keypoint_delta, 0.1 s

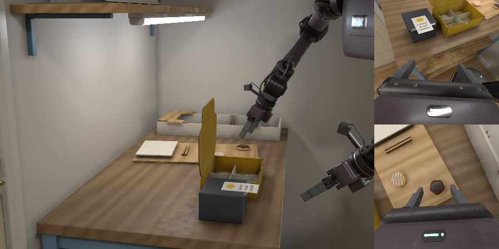R 220 432 1681, -44 87 24, 49 0 87, 70. L 313 410 1049, -57 65 50, 67 2 74, 110. Base. Camera 509, 0 23 97, 100 0 0

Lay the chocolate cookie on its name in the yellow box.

R501506500498499503500499502 L500500500501500500501500500 B500500500
